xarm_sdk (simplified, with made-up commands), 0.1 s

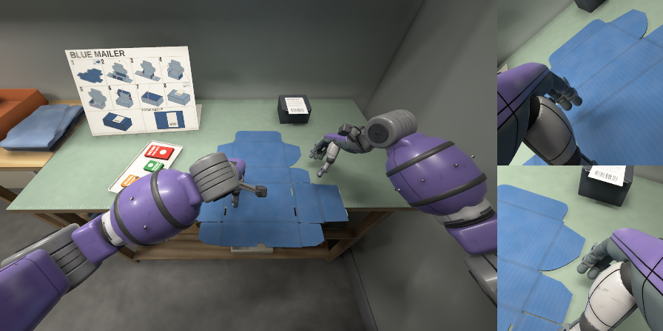R 543 -210 71, -16 35 -92, 98 -4 -19, 72, tips 15 4 125, 21 91 126, 4 92 125, -12 92 122. L 462 31 60, 2 -1 -100, -99 10 -2, 83, tips 15 1 125, 21 -95 126, 4 -98 125, -12 -97 122. Base. Head 0 50. Camera 160 0 519, 64 0 -77, 0 -100 0
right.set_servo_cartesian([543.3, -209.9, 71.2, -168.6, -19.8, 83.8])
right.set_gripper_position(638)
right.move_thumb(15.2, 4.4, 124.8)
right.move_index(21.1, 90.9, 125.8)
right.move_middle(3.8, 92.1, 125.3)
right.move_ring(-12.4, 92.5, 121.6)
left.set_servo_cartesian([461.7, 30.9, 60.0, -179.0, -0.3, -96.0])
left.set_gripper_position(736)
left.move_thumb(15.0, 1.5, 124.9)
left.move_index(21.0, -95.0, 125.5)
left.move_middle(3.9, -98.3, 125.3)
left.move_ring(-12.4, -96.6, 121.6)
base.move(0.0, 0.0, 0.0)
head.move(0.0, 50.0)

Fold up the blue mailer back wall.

right.set_servo_cartesian([550.9, -222.0, 81.9, -164.7, -27.6, 79.8])
right.set_gripper_position(591)
right.move_thumb(15.2, 5.5, 124.8)
right.move_index(21.1, 89.6, 125.4)
right.move_middle(3.8, 91.2, 125.3)
right.move_ring(-12.5, 92.1, 121.6)
left.set_servo_cartesian([431.0, -1.6, 63.0, -176.8, -0.3, -96.5])
left.set_gripper_position(722)
left.move_thumb(15.0, 2.2, 123.8)
left.move_index(21.1, -96.5, 125.3)
left.move_middle(3.9, -95.8, 125.3)
left.move_ring(-12.5, -96.9, 121.6)
base.move(0.0, 0.2, 0.0)
